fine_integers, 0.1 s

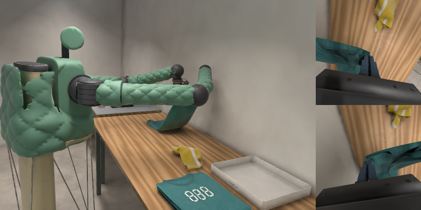R 904 -360 304, -8 -6 -100, -94 33 5, 4. L 705 -295 304, 2 -8 -100, -94 33 -5, 3. Base. Camera -517 -1306 644, 69 68 -23, 71 -71 5
90447,-36034,30354,17600,-24810,66,381,70542,-29493,30403,17989,-25348,1234,347,0,0,0

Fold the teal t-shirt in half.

90519,-35889,31288,17596,-24807,79,0,70642,-29278,31301,17976,-25314,1248,0,1,-9,2
